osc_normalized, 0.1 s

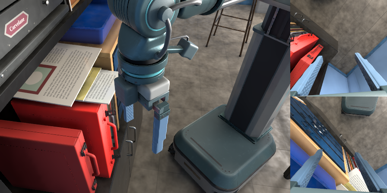R 511 -249 1076, 0 0 -100, 0 100 0, 80. L 794 170 1076, 0 0 -100, 0 100 0, 80. Camera 955 387 1418, -44 -58 -69, -80 60 1

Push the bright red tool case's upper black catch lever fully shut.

[0.002, 0.003, -0.003, 0.001, 0.000, 0.000, -1.00, -0.001, -0.003, 0.001, 0.000, -0.001, 0.000, -1.00]
